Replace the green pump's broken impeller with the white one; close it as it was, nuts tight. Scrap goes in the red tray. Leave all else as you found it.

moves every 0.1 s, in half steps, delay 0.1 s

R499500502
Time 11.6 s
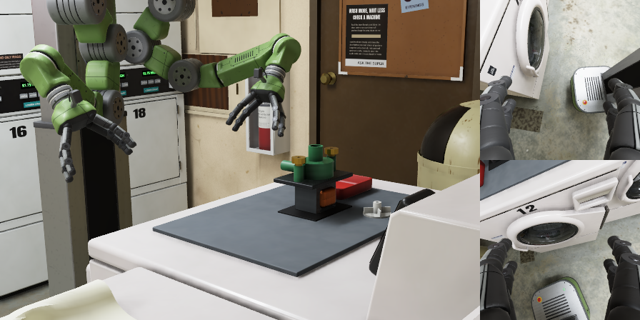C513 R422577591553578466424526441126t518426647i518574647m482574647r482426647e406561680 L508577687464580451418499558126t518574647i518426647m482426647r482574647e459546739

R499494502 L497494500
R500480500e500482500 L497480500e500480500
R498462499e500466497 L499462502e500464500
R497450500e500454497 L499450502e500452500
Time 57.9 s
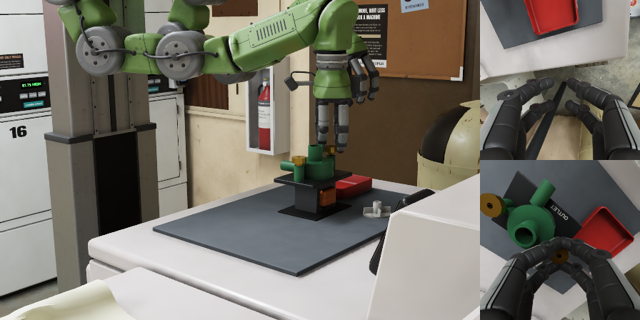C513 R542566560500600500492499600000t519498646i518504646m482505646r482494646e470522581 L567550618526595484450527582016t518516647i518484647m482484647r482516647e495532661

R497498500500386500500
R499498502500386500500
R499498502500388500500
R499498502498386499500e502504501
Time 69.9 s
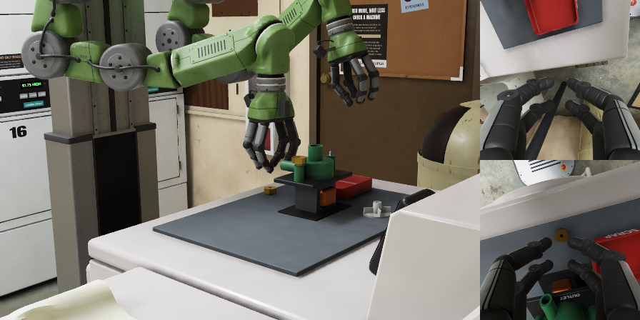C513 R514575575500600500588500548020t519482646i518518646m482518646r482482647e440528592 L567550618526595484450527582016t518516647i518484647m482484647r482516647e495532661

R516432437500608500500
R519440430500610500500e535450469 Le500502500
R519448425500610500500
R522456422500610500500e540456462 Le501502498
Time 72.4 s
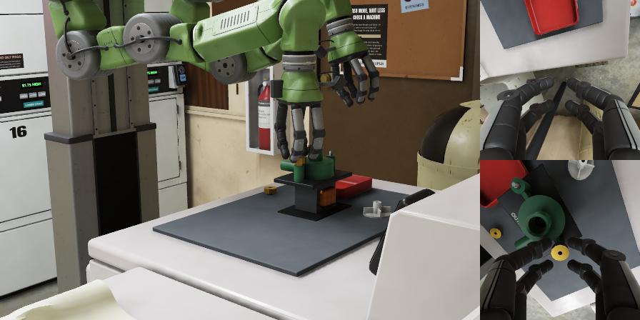C513 R525565541500600500531500405020t519482646i518518646m482518646r482482647e456513576 L567550618526595484450527582016t518516647i518484647m482484647r482516647e495532661

hold
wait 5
Rt500504500i500496500m500496500r500506499
hold
Rt500504500
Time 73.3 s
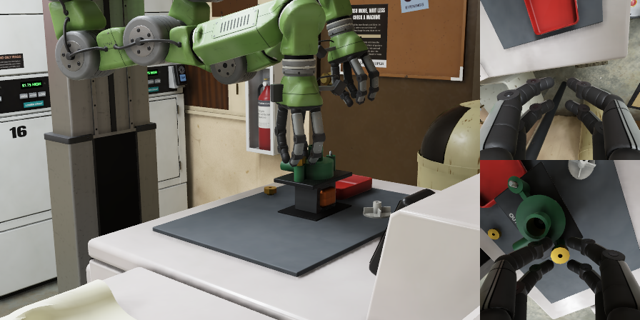C513 R525566541500600500531500405017t519484646i518517646m482517646r482484647e456514576 L567550618526595484450527582016t518516647i518484647m482484647r482516647e495532661

Rt500504500i500496500m500496500r500505500
Rt500504500i500496500m500496500r500504500
Rt500504500i500496500m500496500r500504500
Rt500504500i500496500m500496500r500505500
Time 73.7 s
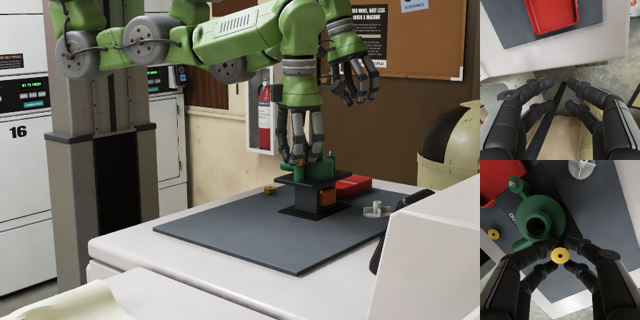C513 R525566541500600500531500405007t519489646i518512646m482512646r482490646e456514576 L567550618526595484450527582016t518516647i518484647m482484647r482516647e495532661

Rt500504500i500496500m500496500
Rt500504500i500496500m500496500r500505500
Rt500504500i500495500m500495500
R497498500i500495500m500495500
Rt500503499i500495498m500495498r500506498
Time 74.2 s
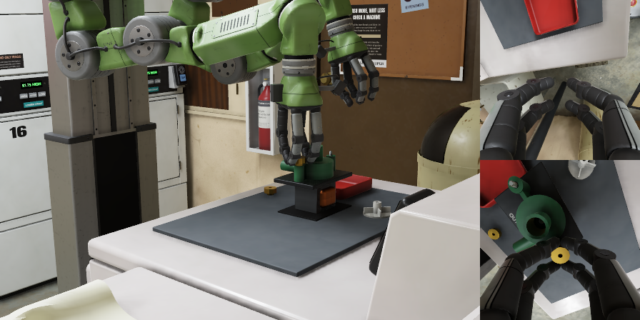C513 R525566541500600500531500405000t519494647i518508647m482508647r482493647e456514576 L567550618526595484450527582016t518516647i518484647m482484647r482516647e495532661

Rt500508496i500488494m500488494r500513494
Rt499513494i500482491m500483491r500519490
R497498500500494500500m500483491r500519490
R496498502500484500500r500518491
R497496500500466500500m500486493e504512498
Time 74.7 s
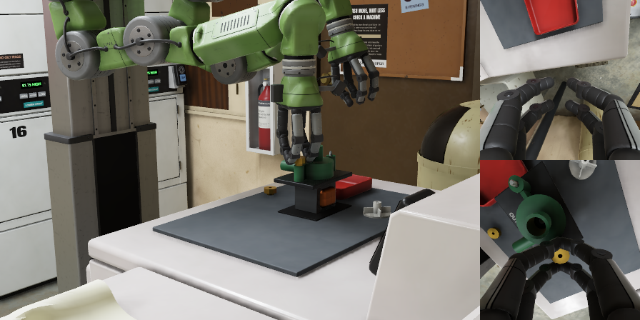C513 R525566541500600500534500406000t519498645i518504645m482504645r482497646e456514576 L567550618526595484450527582016t518516647i518484647m482484647r482516647e495532661

R497496500500448500500
R497496500500426500500
R497498500500406500500
R496498502500392500500
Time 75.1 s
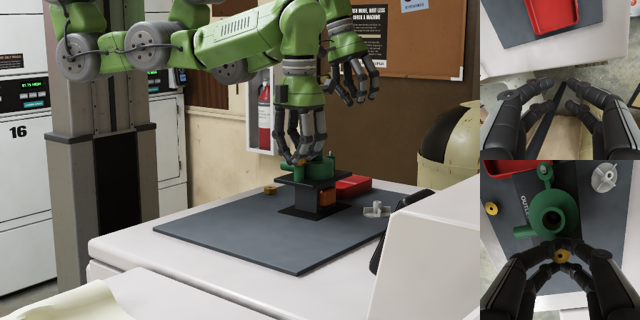C513 R525566541500600500570500429000t519498645i518504646m482504645r482497646e457516576 L567550618526595484450527582016t518516647i518484647m482484647r482516647e495533661

R496496502500388500500
R497498500500388500500
R497498500500388500500
R496496502500388500500i500485492
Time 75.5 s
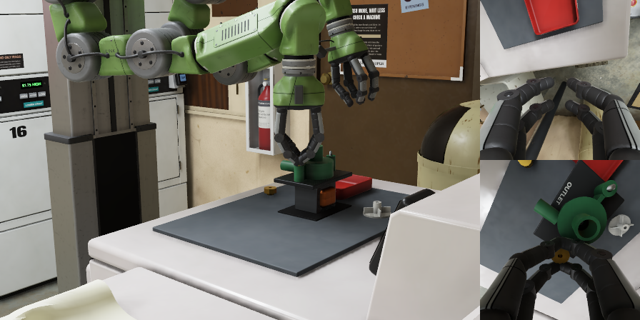C513 R525566541500600500600500501000t519498645i518505646m482504645r482497646e457520575 L567550618526595484450527582016t518516647i518484647m482484647r482516647e495533661

R497498500500388500500
R499498502500388500500
R496498502500388500500
R496498502500388500500
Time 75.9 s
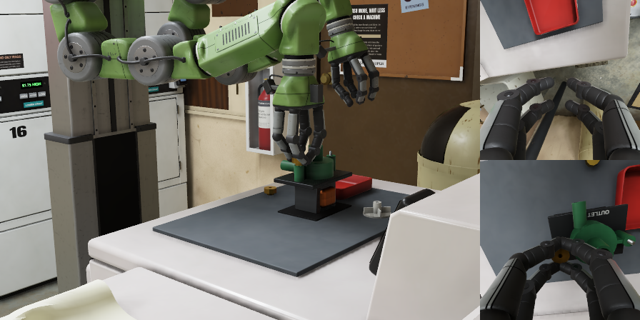C513 R525566541500600500569500572000t519498645i518505646m482503645r482497646e458523575 L567550618526595484450527582016t518516647i518484647m482484647r482516647e495533661

R496498502500388500500e505506496
R496498502500388500500
R496498502500388500500e505500496
R496498502500388500500e504496498
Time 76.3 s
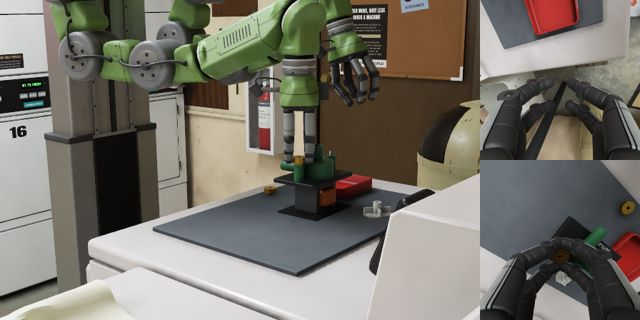C513 R525566541500600500495500600000t519498645i518504646m482503645r482496646e458525575 L567550618526595484450527582016t518516647i518484647m482484647r482516647e495533661

R496498502500388500500e501494498
R496498502500388500500e502498497
R496498502500388500500e502500497
R497498500500388500500e502502497
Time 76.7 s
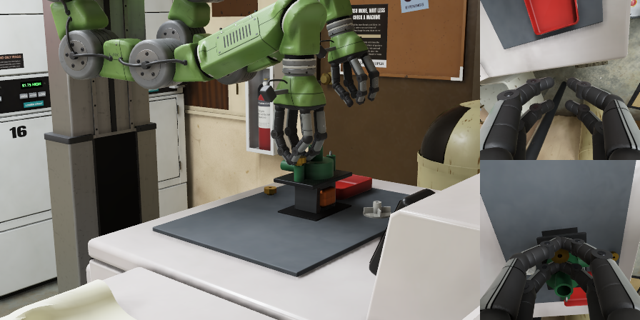C513 R525566541500600500425500566000t519498645i518504646m482503645r482496647e458525575 L567550618526595484450527582016t518516647i518484647m482484647r482516647e495532661

R497498500498388499500e502502497
R496498502498388499500
R496498502500388500500
R497498500500410500500
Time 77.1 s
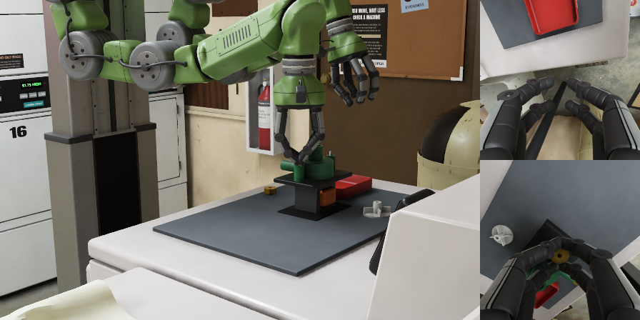C513 R525566541500600500400500492000t519498645i518504646m482503645r482496647e459526575 L567550618526595484450527582016t518516647i518484647m482484647r482516647e495532661

R497498500500454500500
R496498502500486500500t499507496i500488494m500489495r500515492
R497498500
Rt499508496i500487493m500488494r500516492
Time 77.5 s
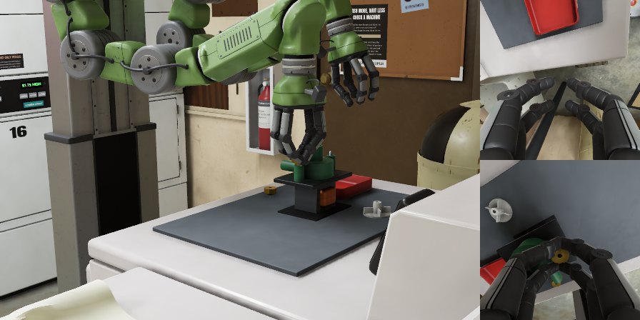C513 R525566541500600500408500462000t519498645i518504645m482503645r482496647e459527574 L567550618526595484450527582016t518516647i518484647m482484647r482516647e495533661

Rt499507497i500488494m500490495r500514493
R497496500t499505497i500490495m500491496r500512494
R497494500t499498499i500498498m500499499r500503497
R497488500t499490501i500507501m500508501r500493500
R496480502t499488501i500511501m500511501r500490500
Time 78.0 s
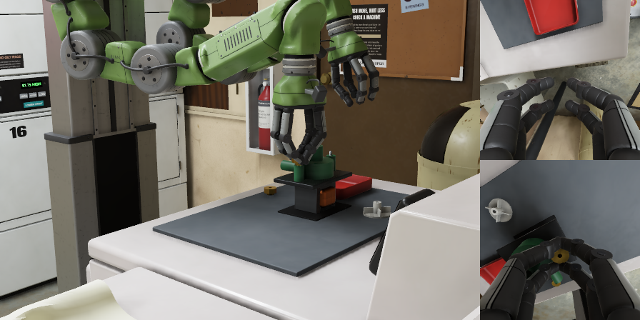C513 R525566541500600500408500462000t519498645i518504645m482503645r482496646e459527574 L567550618526595484450527582016t518516647i518484647m482484647r482516647e495533661

R497476500498516499500t499488502i500511502m500513502r500489501
R496486502500542500500
R499496502500572500500t500498500i500502500m500503500r500497500
R499498502500598500500t500501500
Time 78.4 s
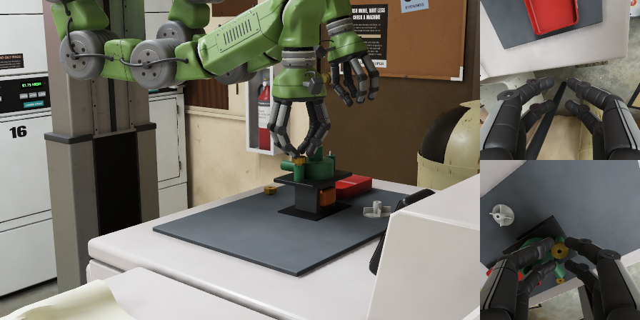C513 R525563541500600500403500475014t518484647i518515647m482515647r482485647e459524574 L567550618526595484450527582016t518516647i518484647m482484647r482516647e495532661

R497500500500614500500m500499500r500501500
R497500500501620498500
R497498500501620498500
R496498502500620500500
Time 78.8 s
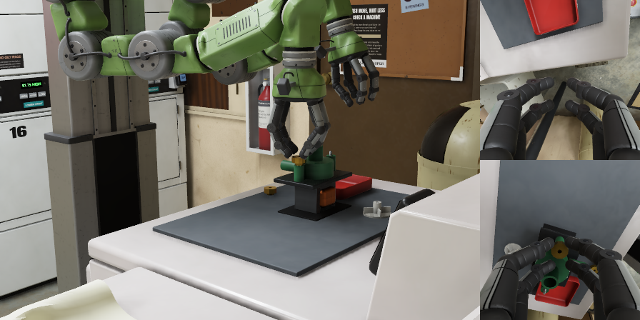C513 R525563541500600500413500549013t518485647i518514646m482515647r482485647e458520575 L567550618526595484450527582016t518516647i518484647m482484647r482516647e495533661

R496498502500620500500
R499498502500620500500
R498498499500620500500e500484500
R498498499500620500500
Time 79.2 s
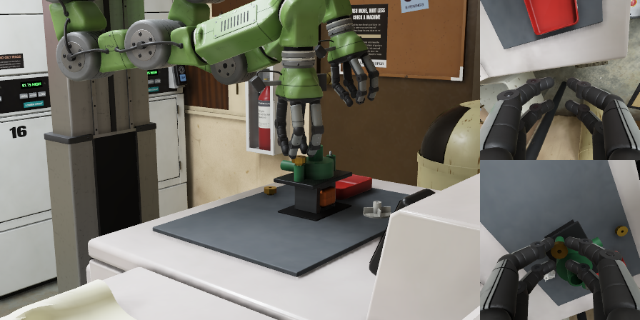C513 R525563541500600500481500598013t518485647i518514646m482515647r482485647e457515575 L567550618526595484450527582016t518516647i518484647m482484647r482516647e495533661

R497498500500620500500
R497498500500620500500e500488500
R498498503500620500500e501500498
R497498500500620500500e501502498
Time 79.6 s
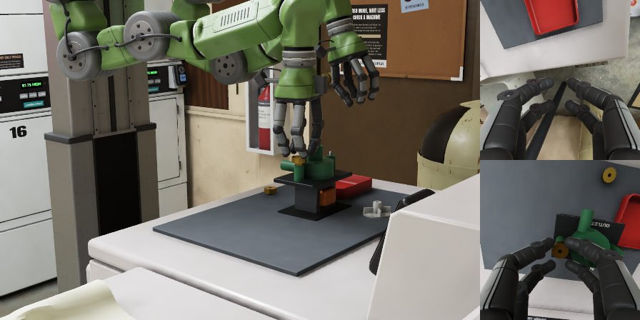C513 R525563541500600500562500578013t518485647i518514646m482515647r482485647e456512576 L567550618526595484450527582016t518516647i518484647m482484647r482516647e495533661

R497498500500620500500e501500498
R497498500500620500500e501502498
R497500500500620500500e501500498
R497498500500622500500e501498498
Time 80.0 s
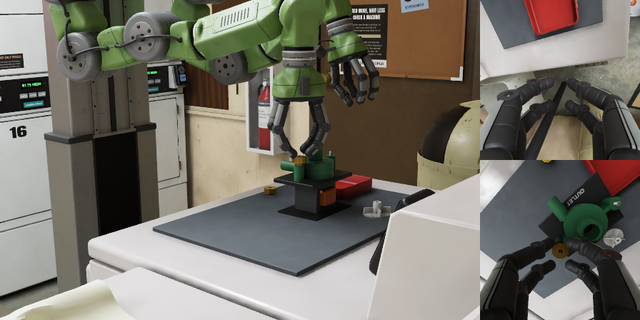C513 R525563541500600500600500504013t518485647i518514646m482515647r482485647e457512576 L567550618526595484450527582016t518516647i518484647m482484647r482516647e495533661

R497500500500620500500e501502498
R497506500498620499500e500504500
R499512502498608499500e500508500
R498516503500586500500e500510500
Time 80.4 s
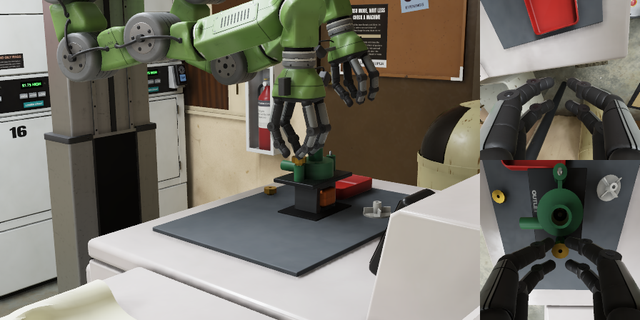C513 R525563541500600500568500427013t518485647i518514646m482515647r482485647e456512576 L567550618526595484450527582016t518516647i518484647m482484647r482516647e495533661

R496516502501554498500
R497508500500524500500
hold
hold
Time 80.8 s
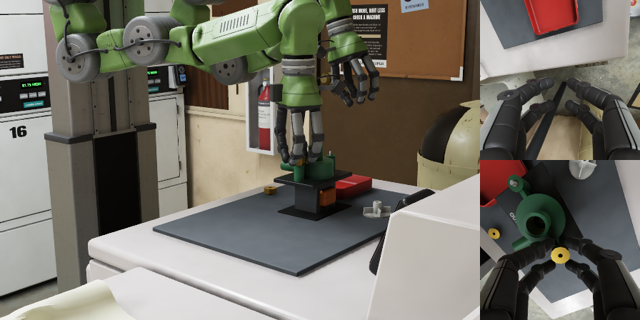C513 R525566541500600500531500405013t518485647i518514646m482515647r482485647e456514576 L567550618526595484450527582016t518516647i518484647m482484647r482516647e495533661

R497498500
Rt500505500i500496500m500495500r500505500
hold
R499498502501498498500t500505500i500496500m500495500r500505500
R499498502501496498500t500505500i500495500m500495500r500505500
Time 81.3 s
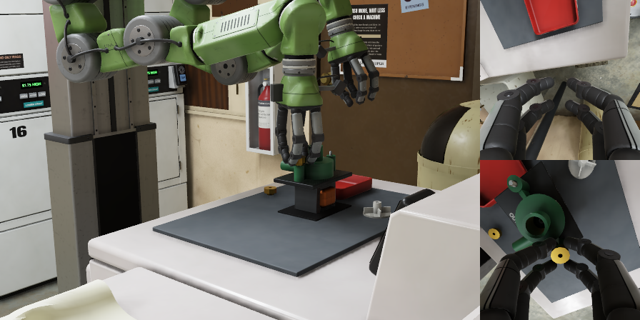C513 R525566541500600500531500405008t518489647i518512646m482512647r482488647e456513576 L567550618526595484450527582016t518516647i518484647m482484647r482516647e495533661

R497498500498492499500t501500500m500495500r500505500
R497500500498490499500i500495500m500494500r500501500
R498500503500486500500t500501499i500497500m500497499r500502499
R498500503500480500500t500507498i500494498m500493497r500507497
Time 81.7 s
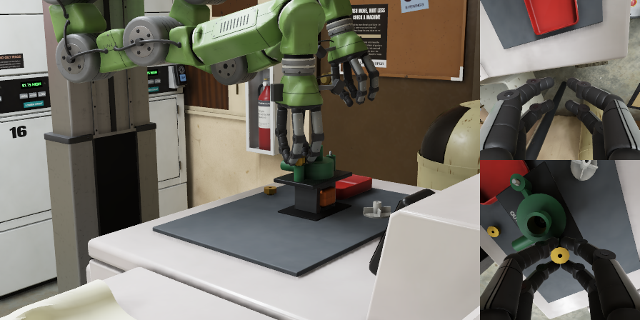C513 R525566541501600500536499407002t519490647i518508647m482508647r482492647e456514576 L567550618526595484450527582016t518516647i518484647m482484647r482516647e495533661

R499500502500464500500t500510496i500490494m500489494r500512494
R499498502500442500500t500509496i500489494m500488494r500513494
R499496502500420500500
R499498502500402500500
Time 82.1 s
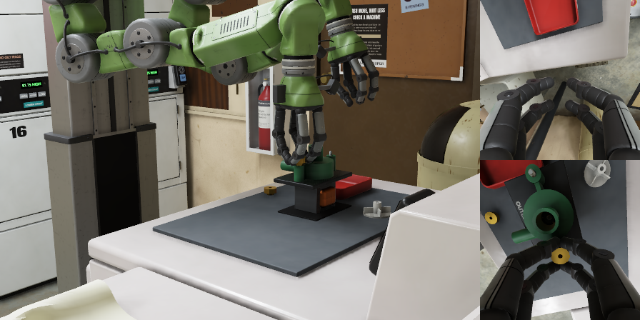C513 R525566541500600500559500419000t519495646i518507646m482506646r482494646e456515576 L567550618526595484450527582016t518516647i518484647m482484647r482516647e495533661

R499496502500390500500t499507497i500489495r500512495
R498496503500386500500t499508497i500487494m500487494r500514494
R498498503500386500500t499510496i500486493m500485493r500515493
R499498502500386500500i500485492m500484492r500516492
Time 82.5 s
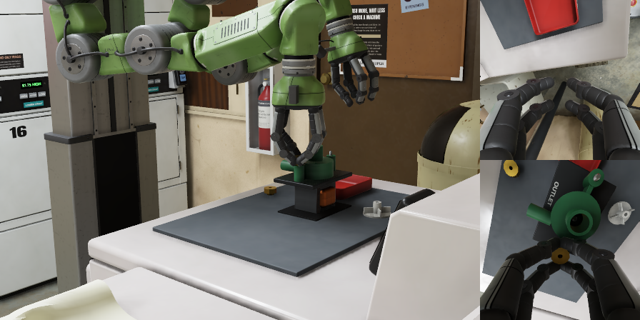C513 R525566541500600500598500481000t519495646i518507646m482506646r482494646e457518575 L567550618526595484450527582016t518516647i518484647m482484647r482516647e495533661

R499498502500388500500t500510495
R498498503500386500500
R498498503500386500500
R498498503500386500500
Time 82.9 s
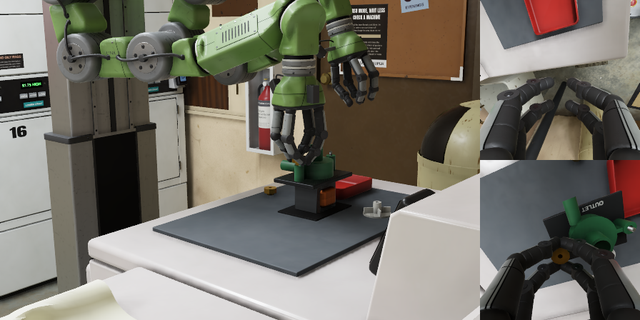C513 R525566541500600500581500558000t519495646i518506646m482506646r482494646e458522575 L567550618526595484450527582016t518516647i518484647m482484647r482516647e495533661

R498496503500386500500
R498496503500386500500e504502501
R498498503500386500500
R498498503500386500500e503502500
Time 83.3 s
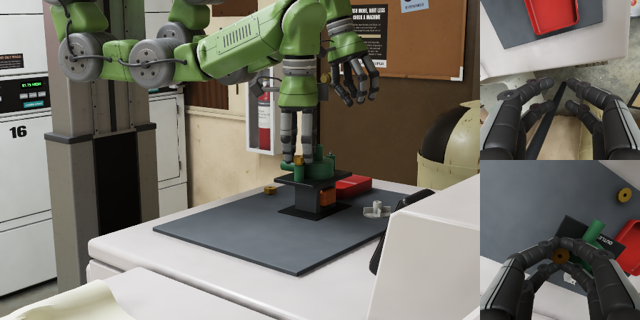C513 R525566541500600500513500599000t519495646i518506646m482505646r482494646e458524575 L567550618526595484450527582016t518516647i518484647m482484647r482516647e495533661

R496498502500388500500e504502498
R497498500500388500500e503498500
R497498500498386499500
R496496502498386499500e500498500 Le501502498
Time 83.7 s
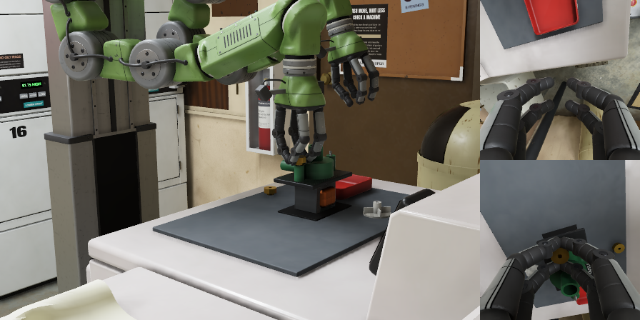C513 R525566541499600500437499578000t519495646i518506646m482505646r482494646e459525575 L567550618526595484450527582016t518516647i518484647m482484647r482516647e495533661

R496498502500386500500
R499498502500386500500
R499498502500386500500
R496496502500386500500
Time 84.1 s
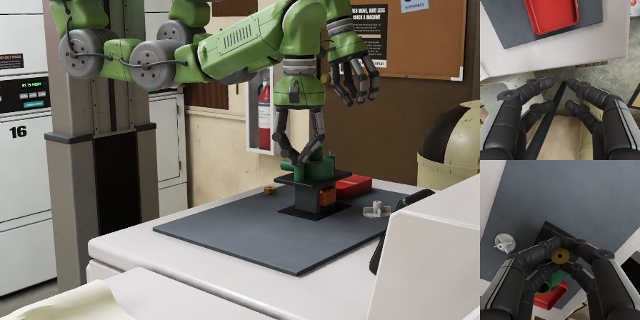C513 R525566541500600500400500507000t519496646i518507646m482505646r482494646e459526575 L567550618526595484450527582016t518516647i518484647m482484647r482516647e495533661

R497496500500410500500
R499498502500454500500
hold
R497498500
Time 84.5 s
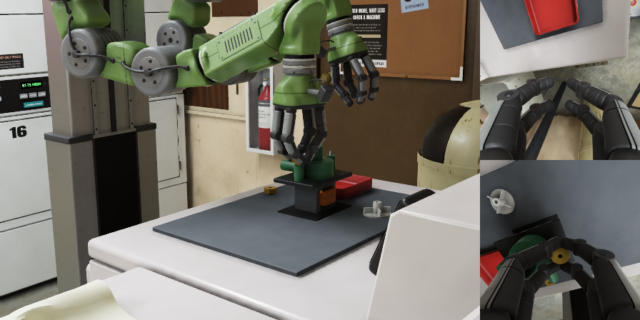C513 R525566541500600500414500449000t519496646i518507646m482505646r482494646e460528574 L567550618526595484450527582016t518516647i518484647m482484647r482516647e495533661

Rt499508496i500486494m500486493r500515493
R497496500t499507497i500488495m500488494r500512494
R497494500t499500499i500496498m500496497r500504497
R497488500t499493501i500504500m500506500r500495500
R497480500t500491501i500508501m500509501r500492501
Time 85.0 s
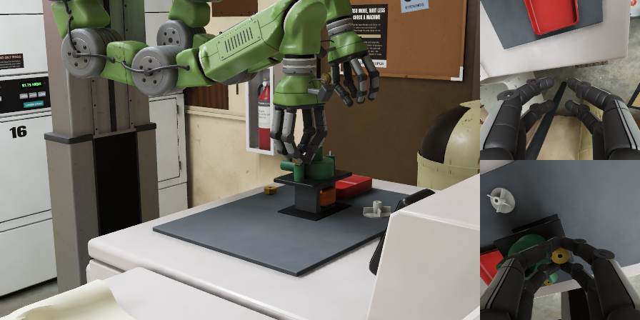C513 R525566541499600500414499449000t519494646i518507646m482506646r482494646e460528574 L567550618526595484450527582016t518516647i518484647m482484647r482516647e495533661

R499478502498514499500t500492501m500508501r500492501
R496486502500542500500
R496494502500572500500i500502500
R497498500500594500500
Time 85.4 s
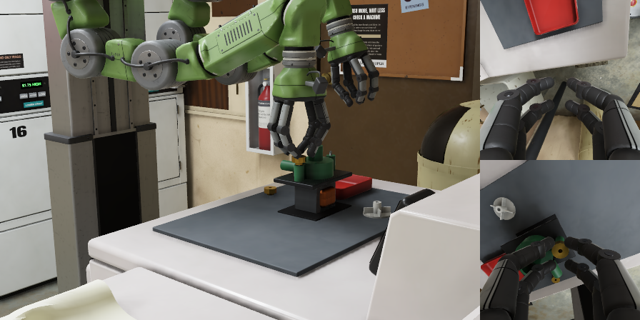C513 R525563541500600500406500466013t519485647i518514647m482514647r482486647e460525574 L567550618526595484450527582016t518516647i518484647m482484647r482516647e495533661

R499500502500606500500
R497500500500612500500
R497498500500612500500
R497498500500612500500
